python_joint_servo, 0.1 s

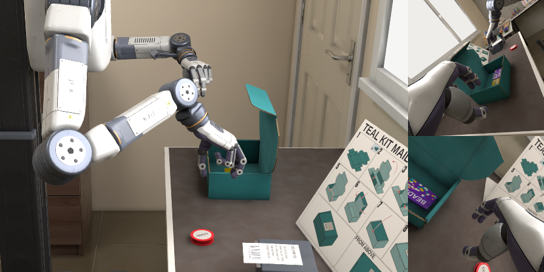R joints -5 42 -24 133 11 -78 44, 405 -222 118, 0 0 -100, 100 -2 0, 57, tips 14 11 125, 24 83 125, 6 83 126, -10 40 66, -22 39 59. L joints -17 44 9 110 110 -68 -77, 380 246 168, 16 -51 -85, -25 81 -53, 43, tips 15 -18 125, 23 -76 125, 6 -76 126, -10 -40 66, -21 -39 59. Torso joints 767. Base. Camera 240 -1583 720, 9 93 -35, 100 -8 3
right.servo_j([-0.082, 0.727, -0.414, 2.318, 0.187, -1.366, 0.774])
right.gripper.move(0.057)
right.move_thumb(0.014, 0.011, 0.125)
right.move_index(0.024, 0.083, 0.125)
right.move_middle(0.006, 0.083, 0.126)
right.move_ring(-0.010, 0.040, 0.066)
right.move_little(-0.022, 0.039, 0.059)
left.servo_j([-0.295, 0.767, 0.162, 1.928, 1.927, -1.194, -1.337])
left.gripper.move(0.043)
left.move_thumb(0.015, -0.018, 0.125)
left.move_index(0.023, -0.076, 0.125)
left.move_middle(0.006, -0.076, 0.126)
left.move_ring(-0.010, -0.040, 0.066)
left.move_little(-0.021, -0.039, 0.059)
torso.move(0.767)
base.move(0.000, 0.000, 0.000)

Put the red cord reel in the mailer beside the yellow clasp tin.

right.servo_j([-0.247, 0.880, -0.296, 2.301, 0.277, -1.156, 0.756])
right.gripper.move(0.065)
right.move_thumb(0.015, 0.006, 0.125)
right.move_index(0.024, 0.088, 0.125)
right.move_middle(0.006, 0.087, 0.126)
right.move_little(-0.021, 0.040, 0.060)
left.move_ring(-0.010, -0.040, 0.065)
